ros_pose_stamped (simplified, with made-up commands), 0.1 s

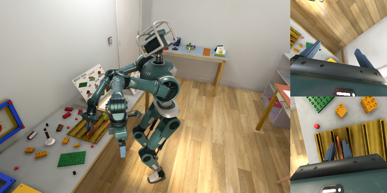R 567 82 45, 24 36 -90, 83 -56 0, 24. L 390 546 363, 0 0 -100, 0 100 0, 110. Base. Camera 438 1042 932, -25 -80 -55, -96 28 3
right_pose: {position: {x: 0.5666, y: 0.0823, z: 0.0451}, orientation: {x: -0.861, y: -0.455, z: -0.198, w: 0.106}}
right_gripper: {position: 0.0236}
left_pose: {position: {x: 0.3900, y: 0.5456, z: 0.3634}, orientation: {x: 0.000, y: -1.000, z: 0.000, w: 0.000}}
left_gripper: {position: 0.1100}
base: {forward: 0.0000, left: 0.0000, turn_left: 0.000}

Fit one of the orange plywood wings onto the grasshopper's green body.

right_pose: {position: {x: 0.5663, y: 0.0821, z: 0.0350}, orientation: {x: -0.861, y: -0.455, z: -0.199, w: 0.106}}
left_pose: {position: {x: 0.3899, y: 0.5456, z: 0.3635}, orientation: {x: 0.000, y: -1.000, z: 0.000, w: 0.000}}
base: {forward: 0.0000, left: -0.0001, turn_left: 0.000}
